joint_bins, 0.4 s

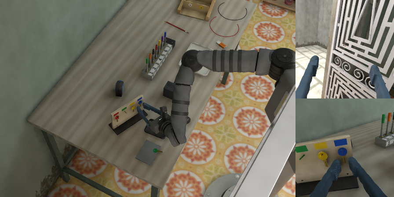R joints 80 28 -123 92 88 -147 21, 593 -363 72, 45 -86 -26, -89 -46 0, 20. L joints -12 18 81 110 -113 99 -83, 306 631 229, 99 -12 -7, -12 -99 3, 124. Camera 791 580 1508, -13 -56 -81, -98 20 2

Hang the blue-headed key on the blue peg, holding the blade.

137 132 136 156 142 127 125 60 128 128 128 128 128 128 128 255
